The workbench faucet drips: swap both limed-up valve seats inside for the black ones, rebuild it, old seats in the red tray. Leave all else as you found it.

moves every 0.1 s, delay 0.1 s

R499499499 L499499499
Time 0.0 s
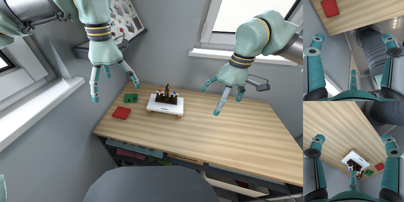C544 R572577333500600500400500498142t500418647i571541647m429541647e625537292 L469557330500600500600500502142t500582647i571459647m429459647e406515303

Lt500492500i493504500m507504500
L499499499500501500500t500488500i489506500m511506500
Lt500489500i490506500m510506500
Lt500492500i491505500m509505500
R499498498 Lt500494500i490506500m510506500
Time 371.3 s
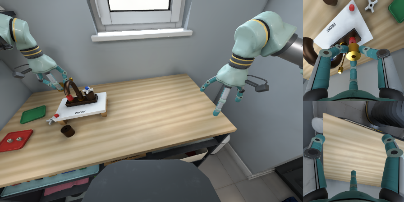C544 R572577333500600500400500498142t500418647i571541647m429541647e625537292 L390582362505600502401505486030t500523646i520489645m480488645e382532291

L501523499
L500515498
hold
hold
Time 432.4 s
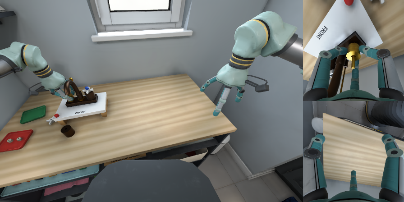C544 R572577333500600500400500498142t500418647i571541647m429541647e625537292 L390599361509599513401510496032t500524646i517484646m477495646e374544284

L501499499494436492500t500500501i502504500m505497499
L501499499496448493500t500495499i495507498m511502497
L500499499498472496500t500489496i488509495m516506494
L500498498501509501500t500489495i486508494m515509493
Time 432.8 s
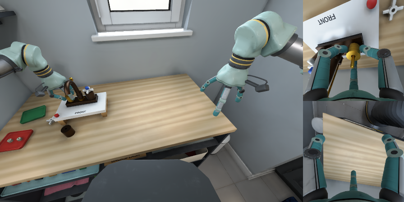C544 R572577333500600500400500498142t500418647i571541647m429541647e625537292 L390599362509599513416514448033t500525647i521488646m479489646e374544284

L500498498504540505500t500493497i489503496m510508495
L500498498506562508500m509508496
L500498499506564509500t500495499i494504498m508505497
L500498498503531504500t500499499i499504499m504499499
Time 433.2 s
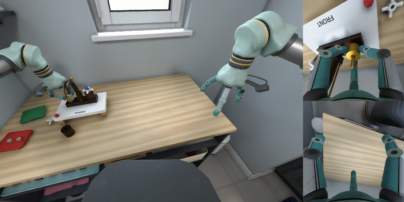C544 R572577333500600500400500498142t500418647i571541647m429541647e625537292 L390599362509599513406513467031t500524646i518485646m478492646e374544283

L501498499499488499500t500501500i502502500m501497500
L501499499496452494500t500503500i504502500m499496500
L501499498494436492500t500500501i501504500m504498499
L500499498495448493500t500495499i495506498m510502497
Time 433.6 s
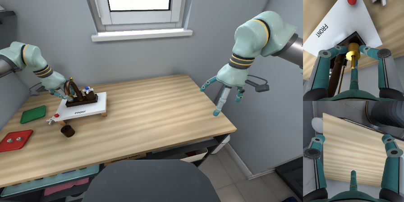C544 R572577333500600500400500498142t500418647i571541647m429541647e625537292 L390599362509599513403511479034t500526646i520485646m477491647e374543284

Lt500490497i488508495m515506494
L500499499m513508495
Lt500493497i489504496m510510495
Lt500493497i488504496m510511495
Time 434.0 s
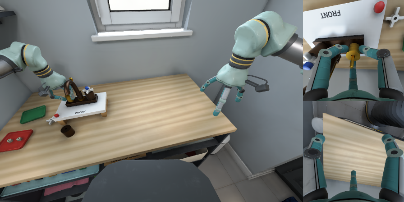C544 R572577333500600500400500498142t500418647i571541647m429541647e625537292 L390599362509599513423515438031t500524646i521489646m481487646e374545284

hold
Lt500492497i486504495m510512494
Li487503495
L500498498501503501500t500493497i488502495m509512494
L500498498502522503500i488501496m508511495
L500498498504544506500
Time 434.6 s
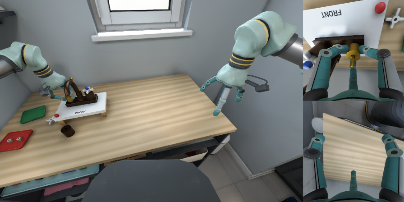C544 R572577333500600500400500498142t500418647i571541647m429541647e625537292 L390599362509599513422515439031t500524646i520489646m481488646e374545284

L500498498506562508500t500492497m510511494
L500498499506565508500t500494498i492504497m509508496
L500498499503531504500t500498500i499504499m505500499
L500498499499488498500t500501500i503502500m501497500
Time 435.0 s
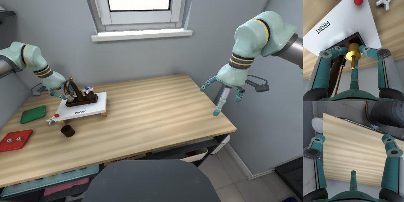C544 R572577333500600500400500498142t500418647i571541647m429541647e625537292 L390599361509599513402511485031t500524646i516483645m477494646e374544284

L501498499496452494500t500503500i504501500m500493500e502500502
L501499499495436492500t500499501i502503501m501497500
L501499499496448493500t500497499i498506499m507500498
Lt500492497i491509496m513505495
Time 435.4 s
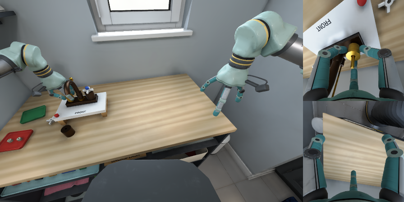C544 R572577333500600500400500498142t500418647i571541647m429541647e626537292 L390599362509599513409513462035t500526646i520485646m477489646e374544284

Lt500488495i485510493m518509493
Li484507493m515510493
L501498498
Li485505494m512509494
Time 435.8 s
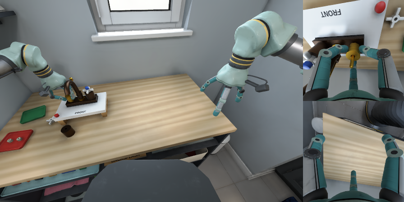C544 R572577333500600500400500498142t500418647i571541647m429541647e626537292 L390599362509599513423515438030t500524646i520489646m481489646e374544284

Lt500491496i486504494m511509494
Lt500492497i487504495m510509495
L501498498500504501500i488503495m509509495
L501498498502522503500i487503495
L501498498504544506500
L501498499506562508500i488503495
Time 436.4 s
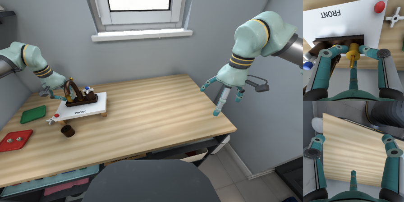C544 R572577333500600500400500498142t500418647i571541647m429541647e626537292 L390599361509599513420515442031t500524646i519487646m480490646e374544283

L500498499506565509500t500494498i492504497m509505496
L500498499503531504500t500498499i499504499m505499499
L501498498499488499500t500501500i503502500m500496500
L501498498496452494500t500503500i504502500m499496500
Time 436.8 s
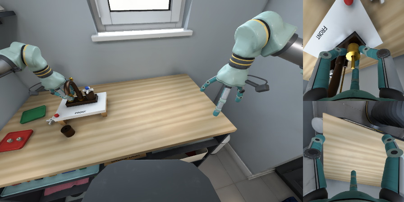C544 R572577333500600500400500498142t500418647i571541647m429541647e626537292 L390599362509599513401510496032t500524646i516482646m477495646e374543283

L501498498494436492500t500500501i502507500m505496499
L500498499495448493500t500495499i495510498m512501497
Lt500489496i488511494m517506493
Li486508494m515509494
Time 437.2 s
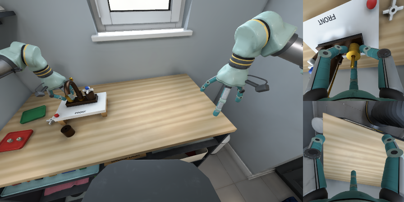C544 R572577333500600500400500498142t500418647i571541647m429541647e625537292 L390599362509599513419515444032t500525646i520488646m480488646e374544284

Lt500493497i488503495m509509495
Lt500492497i486503495m509511495
Li485503494m510512494
Lt500490496i483504493m511513493
Li483503493
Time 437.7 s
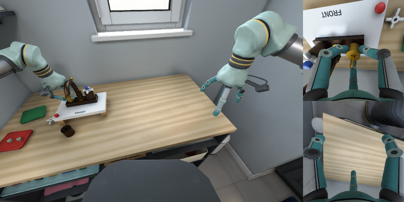C544 R572577333500600500400500498142t500418647i571541647m429541647e625537292 L390599362509599513423515438030t500524646i519489646m481488646e374545284

Lt500488495i480505491m514515491
Lt500479490i470511483m524521483
L500499498500500500500t500474487i465514477m530524477
L500500498500501500500t500474486m530524476
L500501498501502500500
L500501499501508501500i466514477
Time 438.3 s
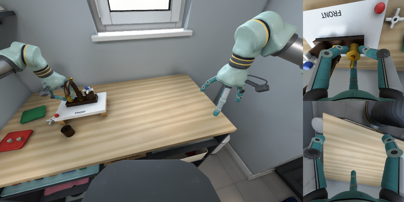C544 R572577333500600500400500498142t500418647i571541647m429541647e625537292 L390599361509599513422515439029t500522645i518488645m480489646e374545284

L500501499502513502500m531524476
L500501499502518503500
L500501499502521503500
L500501500502522503500
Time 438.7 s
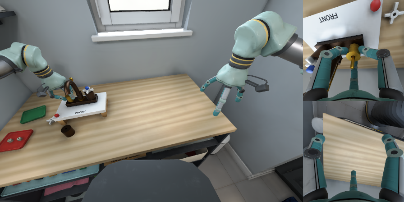C544 R572577333500600500400500498142t500418647i571541647m429541647e625537292 L390599361509599513415514450029t500522645i515486645m478492646e374545284

L499501500502521503500
L499501501502519502500t500476487i472518479m536519475
L500500501502517502500i474520480m537517475
L500500501501515502500i475522480m538515475
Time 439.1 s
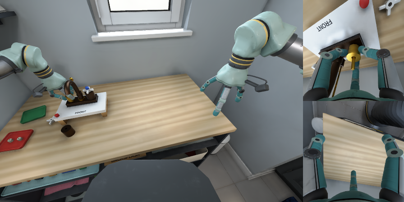C544 R572577334500600500400500498142t500418647i571541647m429541647e625537293 L390599361509599513406512469029t500522645i512482644m476496646e374544284

L500500501501514502500
L500500500501513501500i476524480m538512476
L500500500502513501500
L501500500502512501500t500477488i477527480m539509476
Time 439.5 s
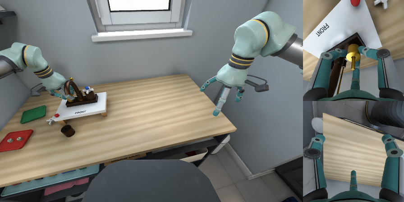C544 R572577334500600500400500498142t500418647i571541647m429541647e625537292 L390599361509599513402511484029t500521644i511481644m476498645e374544284

L501500500501511501500i478528479m539508476
L501500500501511501500i479529479m540507476
L501500500501511501500
L501500500501509501500i479531479m540506476
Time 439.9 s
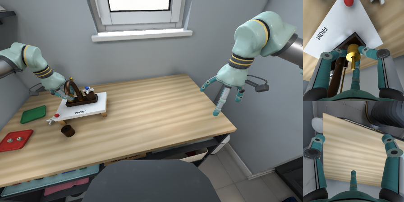C544 R572577333500600500400500498142t500418647i571541647m429541647e625537292 L390599361509599513401510493029t500522644i511481644m476498645e374544284

L501500500501507501500i480532479m541505476
L501500500501506501500
L501500499501505501500t499477488i480533479m542504475
L501500499501505501500
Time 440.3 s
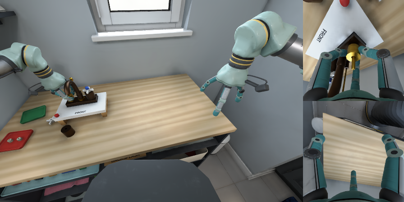C544 R572577333500600500400500498142t500418647i571541647m429541647e625537292 L390599362509599513400509500029t500522645i512482644m477498645e374544284

L501500499501505501500t499477488i480534478m542503475
hold
L501500499501505501500t499476488i480535478m542502475
hold
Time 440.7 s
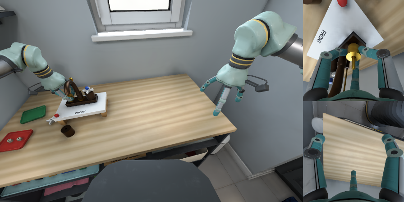C544 R572577333500600500400500498142t500418647i571541647m429541647e625537292 L390599362509599513400509503028t500522645i513483645m478497645e374544284

L501500499501505501500t499476487i480535477m542502474
L501500499501505501500
L500499499500500500500t499476487i480536477m543500474
hold
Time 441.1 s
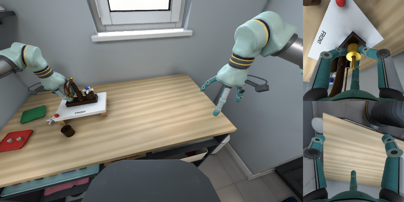C544 R572577333500600500400500498142t500418647i571541647m429541647e625537292 L390599362509599513401508506029t500522645i513482645m478497645e374544284

Lt499476488i481537477m543499475
Lt499476487i481538476
Lt499476487m543499474
L500499498501500500500t499476487
L500499498500497500500t499476488i481539476m543498475
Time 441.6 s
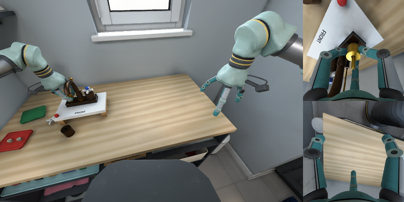C544 R572577333500600500400500498142t500418647i571541647m429541647e625537292 L390599362509599513400509504028t500522645i515483645m479496645e374544284

L500499498500494500500t499484493i482527484m532503483
L500498498500495500500t500496499i496506498m507500498
L500497498t500501500i500499500m499500500
L500497498501498500500t500502500i501499500m498499500
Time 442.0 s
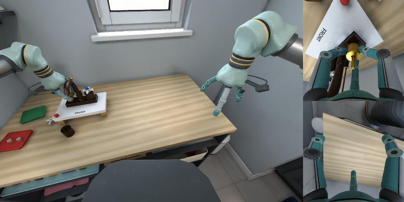C544 R572577333500600500400500498142t500418647i571541647m429541647e625537292 L390599362509599513400509498030t500523645i515483645m478495646e374544284

Lt500503500i502499500m498499500
L501498499500498499500t500505499i506499500m496496499
Lt500505501i509500501m495493500
Lt500504501i509502501m497492500
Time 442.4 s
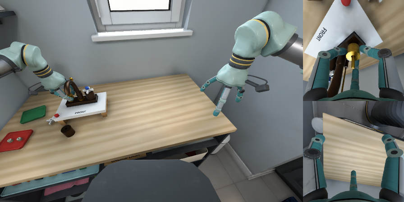C544 R572577333500600500400500498142t500418647i571541647m429541647e626537292 L390599361509599513401509496039t500528645i519481645m474493646e374544284

L501497499500497500500i506503501m499494501
L501494499500493500500m501496501
L501489498500491499500t500501500
L501483498500492499500m501499500
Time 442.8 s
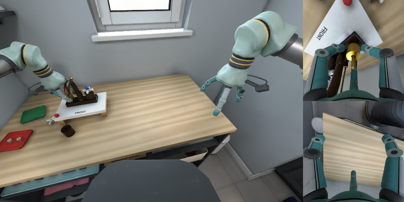C544 R572577333500600500400500498142t500418647i571541647m429541647e626537292 L390598362509599513401510492046t500530646i527484646m472485647e374543284

L501475497t500503500i503499500m498498499
L501461494499498500500
L503449487m498499500
L505441477498500501500i501500500
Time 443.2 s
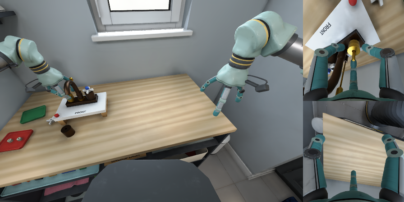C544 R572577333500600500400500498142t500418647i571541647m429541647e626537292 L390591361509599513402511486051t500533646i529483646m471483646e375539283

L508442465497501502500
L511451451496501502500
L513467441495501502500
L513490437494501502500
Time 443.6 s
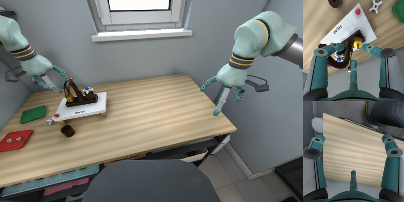C544 R572577333500600500400500498142t500418647i571541647m429541647e625537292 L392574351507599511401508487052t500533646i529483646m470483647e372532276

L513513438494501503500
L511535446495501503500
L510551456496501502500
L507562467497501501500
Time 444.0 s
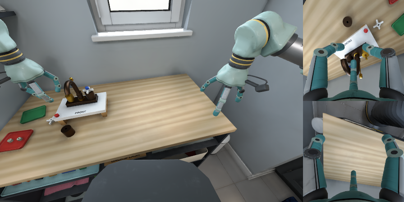C544 R572577333500600500400500498142t500418647i571541647m429541647e625537292 L396576335505600506401505487052t500533646i529483646m470483647e367534268

L506567475497500500500
L504569481498500500500
L504565484e495521492
L503554487499500500500e497515495
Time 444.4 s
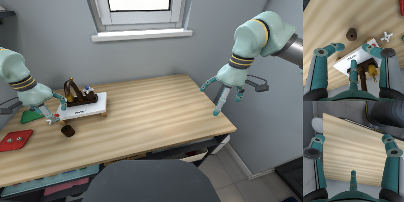C544 R572577333500600500400500498142t500418647i571541647m429541647e625537292 L398598325503600502401504488052t500533646i529483646m470483647e363546261

L503539490e498510497
L502523493e499507499
L501511496
hold
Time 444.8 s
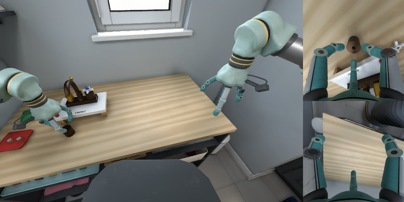C544 R572577333500600500400500498142t500418647i571541647m429541647e625537292 L398611323503600502401504487052t500533646i529483646m470483647e362548260

hold
hold
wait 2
L501505500
L500512500499501500500
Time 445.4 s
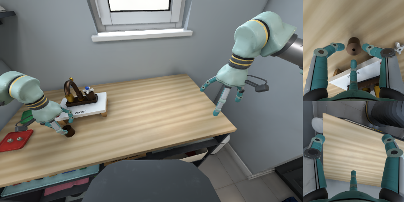C544 R572577333500600500400500498142t500418647i571541647m429541647e625538292 L398612323504600502401504487052t500533646i529483646m470483647e362549260

L500517500
L500517499t500496500i497502500m504502500
L501512499i496502500
L501506499501501501500t500496500i496502500m504502500
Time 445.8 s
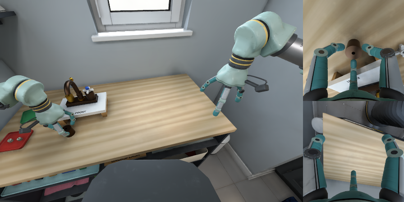C544 R572577333500600500400500498142t500418647i571541647m429541647e625538292 L398617323504600501401504488048t500531646i528484646m472484647e362550261

Lt500496500i496502500m504502500
L501500499501502500500t500500501i499500500m501500500
L500499499500502500500t500495499i494504498m506504498
L500498499t500491496i488508495m512507495
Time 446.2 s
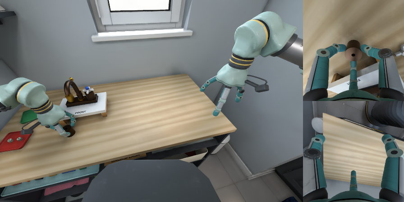C544 R572577333500600500400500498142t500418647i571541647m429541647e625538292 L398618323503600501401503490042t500529647i525485647m475486647e362550261

L500492499t500487495i484510493m516509493
L501484500
L500468502m514508494
L500453504
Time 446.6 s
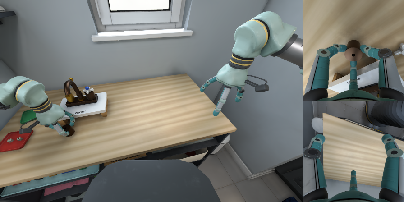C544 R572577333500600500400500498142t500418647i571541647m429541647e626538292 L398615323503600501400503491038t500527646i524486646m477487646e362549261

L499441508
L499434511
L498431514
L498430517
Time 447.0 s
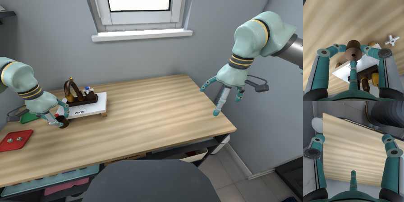C544 R572577333500600500400500498142t500418647i571541647m429541647e626537292 L398597326503600501400503491038t500527646i524486646m477487646e363544263

L496433523
L495438531500499500500e520464528
L492448541
L490458550
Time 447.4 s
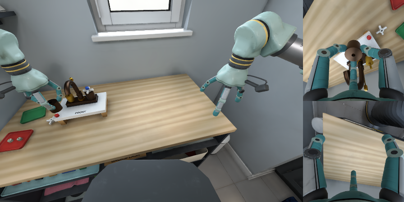C544 R572577333500600500400500498142t500418647i571541647m429541647e626537292 L396578335503600501401504490038t500527646i524486646m477487646e368534270

L489473558500499500500
L488488562
L489506559501498501500
L490519551
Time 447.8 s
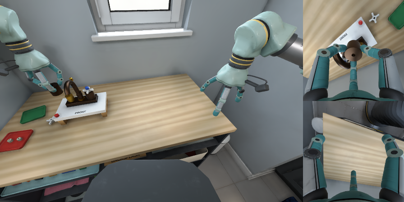C544 R572577333500600500400500498142t500418647i571541647m429541647e625537292 L393572351504600500401504489038t500527646i524486646m477487646e376528280

L493529534501499501500
L495532518
L498530506
L499524500
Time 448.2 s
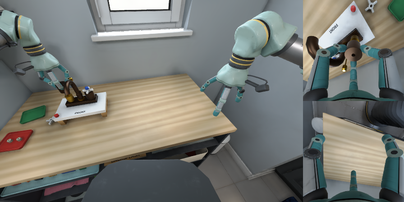C544 R572577333500600500400500498142t500418647i571541647m429541647e625537292 L390580361503600500401503488038t500527646i524486646m477487646e383530290

L500515499
hold
hold
hold
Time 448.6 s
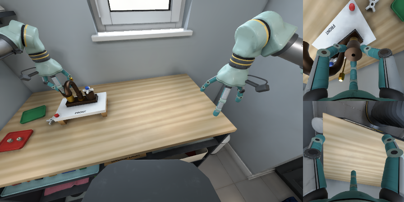C544 R572577333500600500400500498142t500418647i571541647m429541647e626537292 L390585362503600501401503488038t500527646i524486646m477487646e382534291

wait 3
L500500498
L501502498
L501504498
L501505499
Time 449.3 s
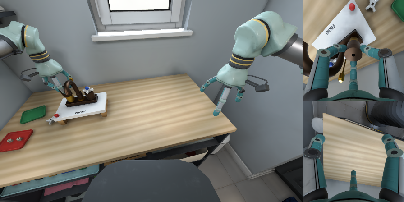C544 R572577333500600500400500498142t500418647i571541647m429541647e625537292 L390586362503600501401503488038t500527646i524486646m477487646e382534291

L500506499
L500507499
L500507498
L501507498
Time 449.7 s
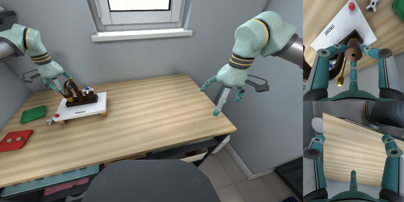C544 R572577333500600500400500498142t500418647i571541647m429541647e625537292 L390588362503600501401503488038t500527646i524486646m477487646e381536291

L501506498
L501506499
L501506499
L500507499
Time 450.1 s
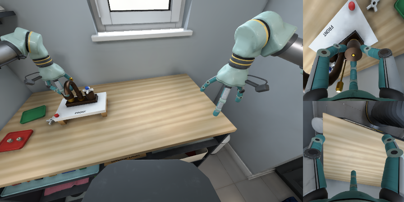C544 R572577333500600500400500498142t500418647i571541647m429541647e626537292 L390591362503600501401503488038t500527646i524486646m477487646e381537291

L500507498i486510493m513509494
L500507498
L501506498
L501506499
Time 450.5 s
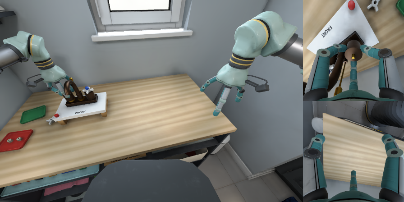C544 R572577333500600500400500498142t500418647i571541647m429541647e626537292 L390594362503600501401503488038t500527646i524487646m477487646e380539290

L501506499
L501506499
L500505498
hold
